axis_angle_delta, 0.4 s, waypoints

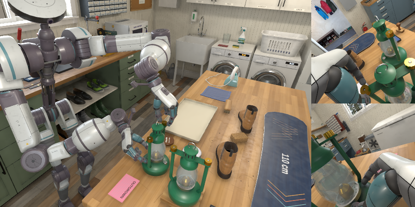R 697 99 54, 81 32 -49, 36 -93 0, 32, tips 28 22 153, 26 94 155, 9 54 91. L 724 186 228, 0 1 -100, -98 -21 0, 13, tips 20 -34 153, 25 -81 155, 9 -55 87. Base. Camera 1193 -442 772, -56 66 -50, 75 66 4

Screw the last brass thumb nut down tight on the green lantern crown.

right position: 0.2 0.1 -1.4; rotation: 0.11 0.99 0.00 1.5; gripper: 3.2; thumb: -0.7 0.0 0.0; index: -0.4 -0.1 0.0; middle: 0.0 0.0 0.0
left position: 0.3 -0.1 -0.3; rotation: -0.14 0.98 -0.10 0.1; gripper: 0.0; thumb: 0.0 -1.5 -0.3; index: 0.1 1.6 -0.3; middle: 0.0 0.0 -0.1
base: 0.1 0.0 0.0
